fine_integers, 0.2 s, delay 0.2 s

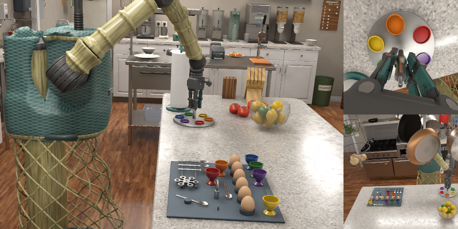R 576 276 94, -1 1 -100, -51 -86 -1, 25. Base. Camera 750 -1898 665, -13 95 -28, 99 15 4
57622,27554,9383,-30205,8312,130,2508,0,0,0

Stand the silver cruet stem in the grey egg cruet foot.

57714,27465,9476,-25580,18257,167,41,-3,0,1
